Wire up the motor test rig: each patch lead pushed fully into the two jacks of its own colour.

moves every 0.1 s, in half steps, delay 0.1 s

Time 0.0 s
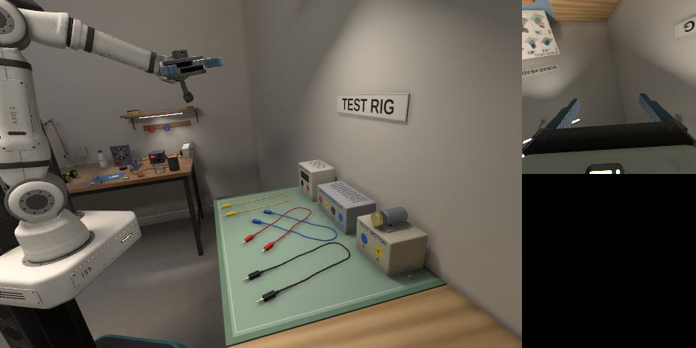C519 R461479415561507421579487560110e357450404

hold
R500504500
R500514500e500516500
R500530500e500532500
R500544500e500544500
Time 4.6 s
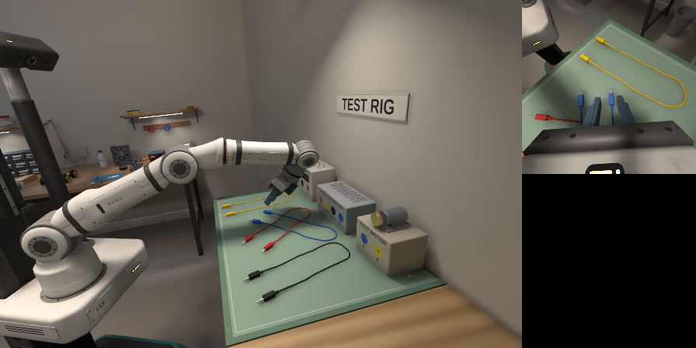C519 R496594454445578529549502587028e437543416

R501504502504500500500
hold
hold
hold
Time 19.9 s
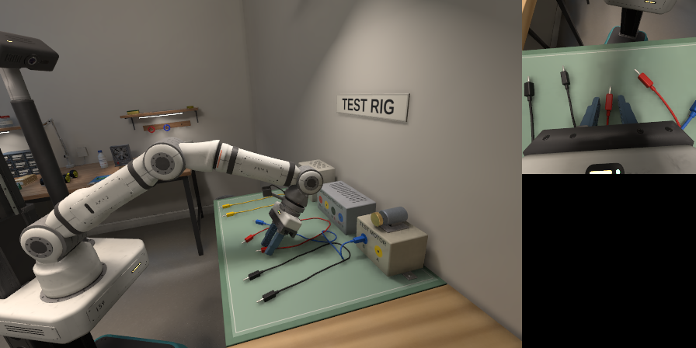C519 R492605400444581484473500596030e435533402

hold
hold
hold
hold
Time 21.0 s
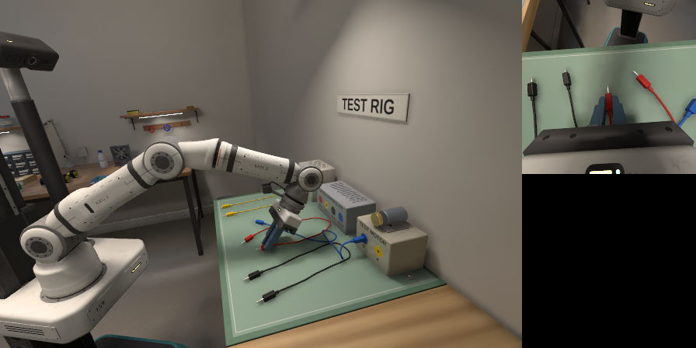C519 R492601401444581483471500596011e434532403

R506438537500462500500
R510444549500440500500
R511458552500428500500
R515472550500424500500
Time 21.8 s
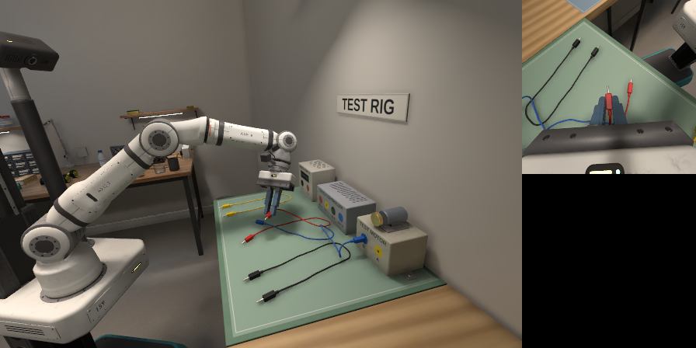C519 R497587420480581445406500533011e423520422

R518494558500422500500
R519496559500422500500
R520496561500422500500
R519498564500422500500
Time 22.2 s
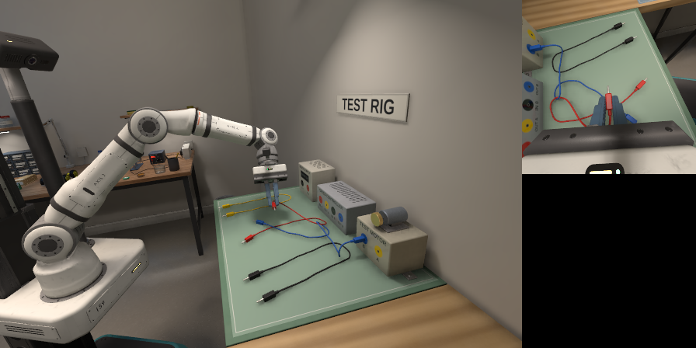C519 R501586432513581442403500478011e413512428

R518500567502422499500
R517500565502424499500
R518502567500424500500
R519504568500422500500
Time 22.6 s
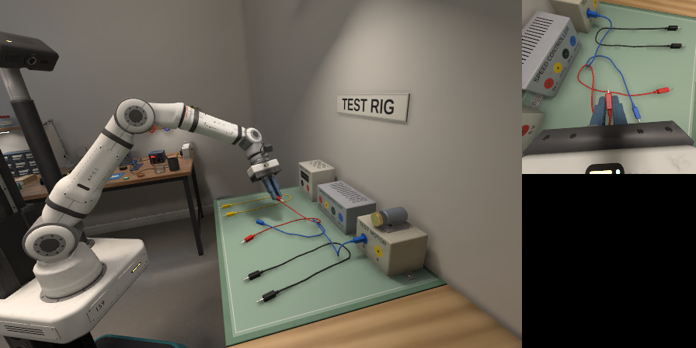C519 R504586446542581458429500430011e405505428

R519506568500422500500
R519504568500422500500
R519510568501422502500
R522514569503422501500
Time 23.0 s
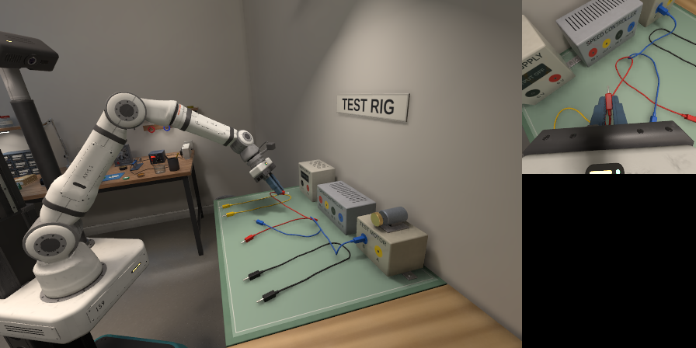C519 R508588461557581486478499402011e401502427

R532526573502428499500
R544536574502436499500
R555534560500458500500
R558520539500480500500
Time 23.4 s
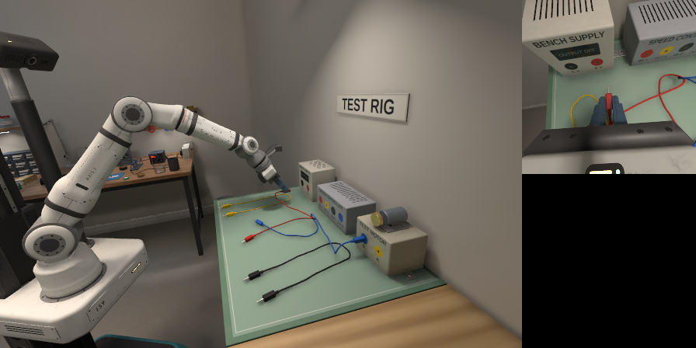C519 R516594475558581512521500402011e408508428

R545508521
R528502509
R514498502
hold
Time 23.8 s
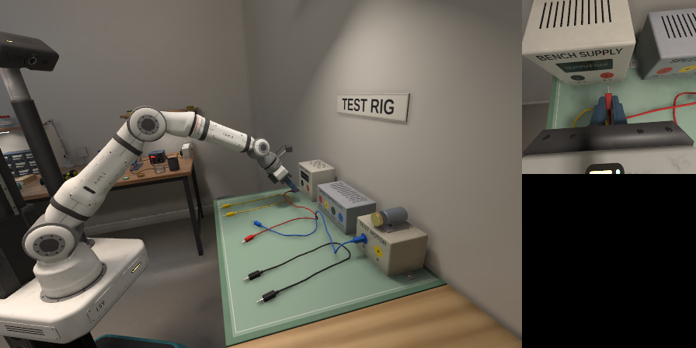C519 R523595478557581514524500403011e413513430

R503500501
hold
hold
hold
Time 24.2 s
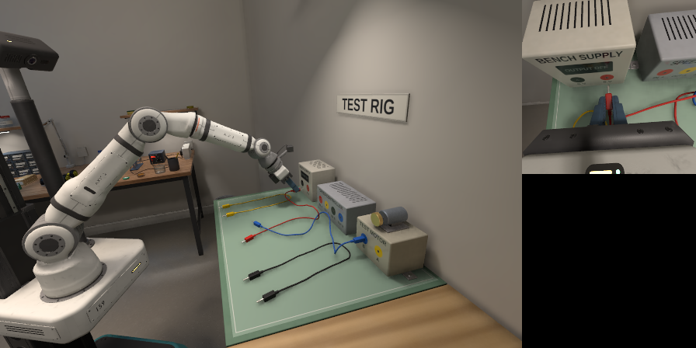C519 R524595478557581514524500403011e414514430

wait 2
R503500501
R508500503
R512500503
R515500504
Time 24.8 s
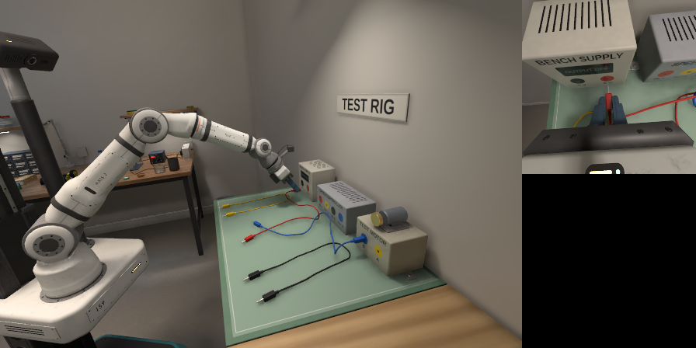C519 R525595479557581514524500403011e415515431

R515500504
R515500504
R515500504
R513500505
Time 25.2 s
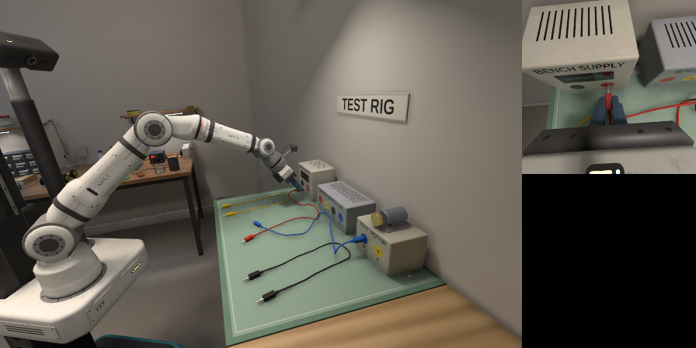C519 R528595479557581514524500403011e417518431

R512500503
R514500502
R514500502501500497500
R517500503
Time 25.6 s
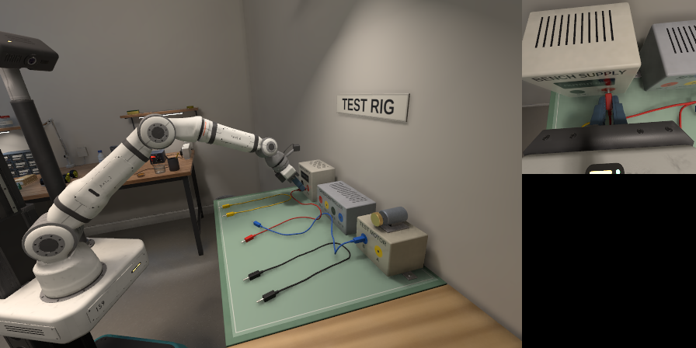C519 R531595480557581514524500403011e418520432

R517500503501500497500
R521502503502500495500
R521502503
R521502503
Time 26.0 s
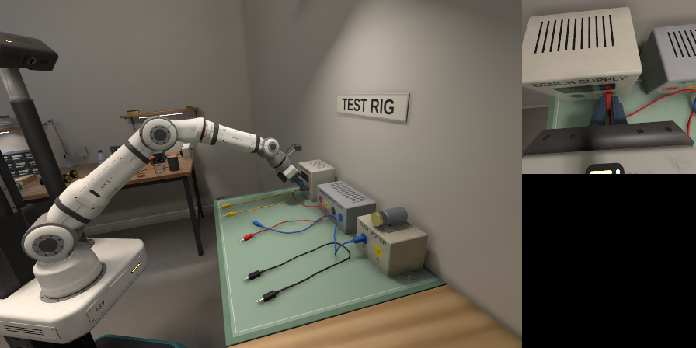C519 R532595480558580514524500403011e419521432

hold
R523502502
hold
hold
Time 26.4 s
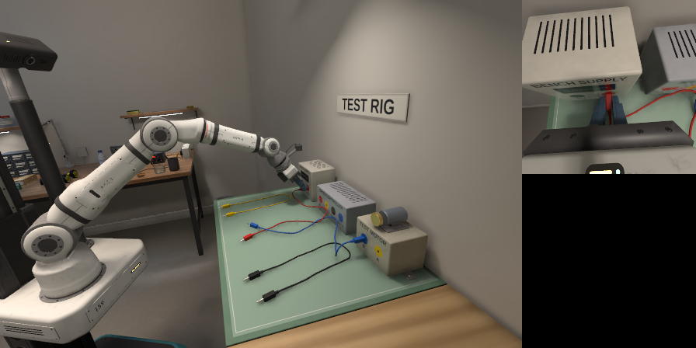C519 R532595480557581514524500403011e420522432

R514500502502500495500
R504500500501500497500
R500500500
R497500499499500498517
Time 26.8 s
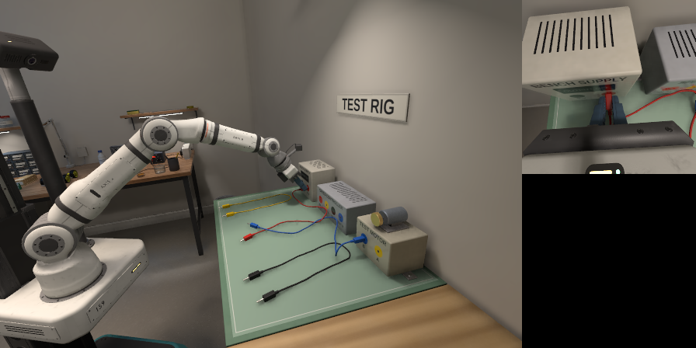C519 R532595480557581514524500403011e419521432

hold
hold
hold
hold
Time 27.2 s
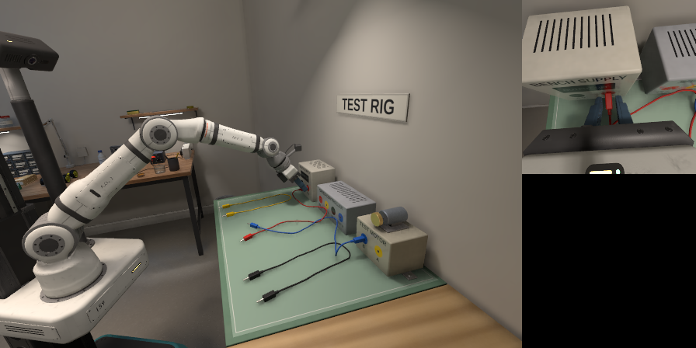C519 R532595480557581514524500403028e419521432

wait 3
R493492499
R487482495
R473464490500498500500
R462454485500492500500
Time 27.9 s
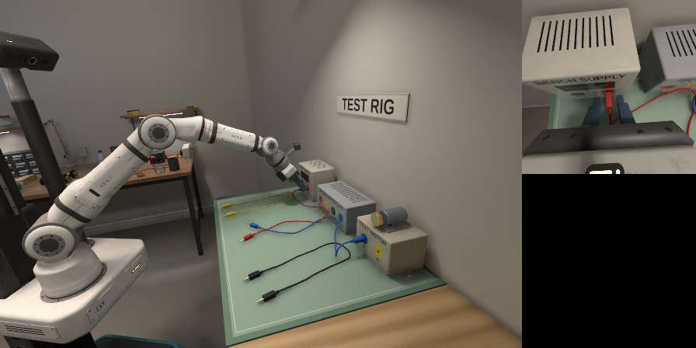C519 R530593480558581514524500403028e416517431

R451450477500472500500
R450456468500454500500
R457472465500444500500
R462486467500440500500
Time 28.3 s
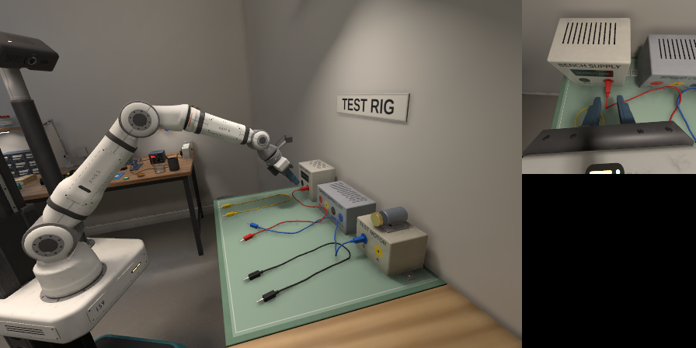C519 R520583474553580527545500411028e409505422

R464496466501436502500
R462496462501432502500
R459498460502426499500
R455502457502422499500
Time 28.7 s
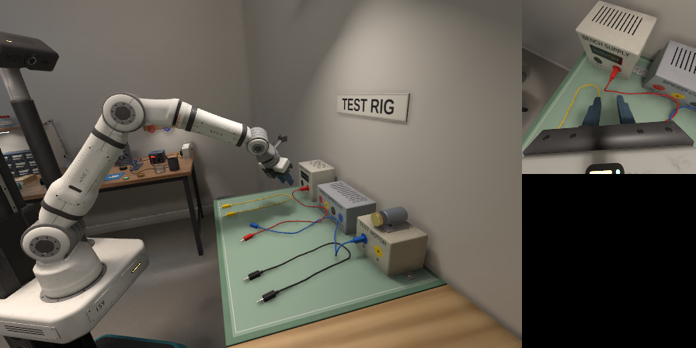C519 R513582467535580548580500441028e409503413

R454502453502420499500
R451504452500420500500
R451506452500420500500
R452508450501420502500
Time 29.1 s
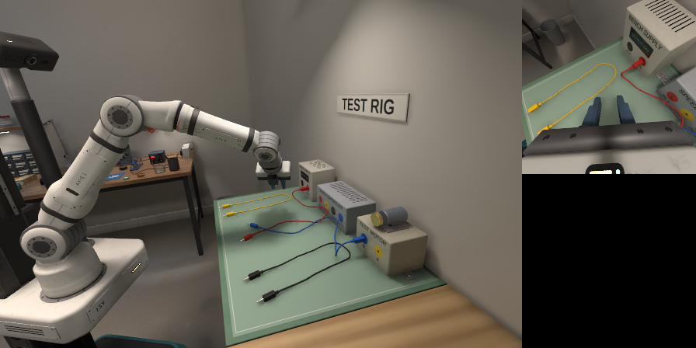C519 R503582457505579561600500493028e415507406

R453510447501420502500
R452514445501420502500
R451520443500422500500
R455524442500426500500
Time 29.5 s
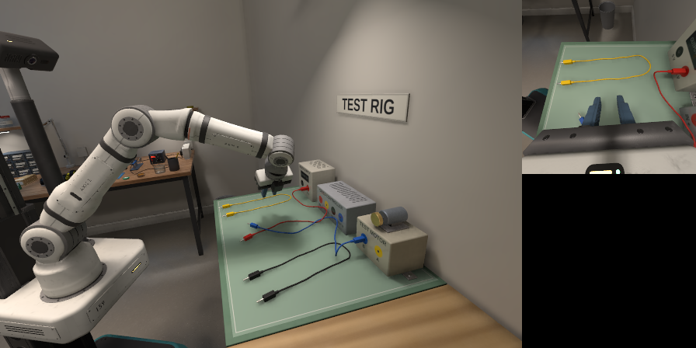C519 R493585446471579555588500548028e422514404

R457526443498438501500
R461530445499454503500
R470526459499474503500
R481518474500490500500
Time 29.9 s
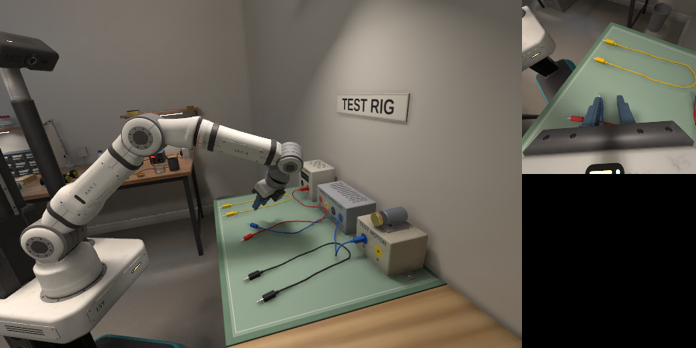C519 R485590435452578539563500578028e425518403

R490510487
hold
R499502498
hold
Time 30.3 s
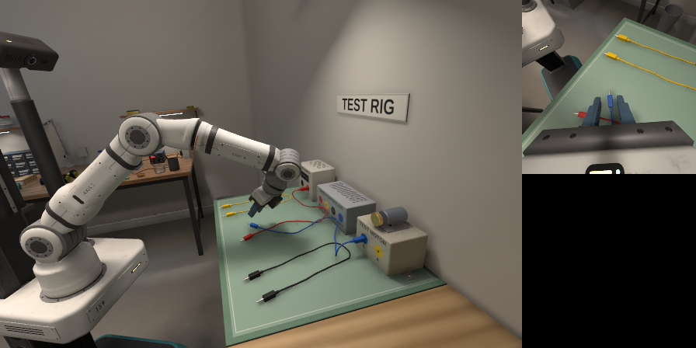C519 R483592432451578538561500579028e424517402

hold
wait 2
R498506501
R496514502
R494528505
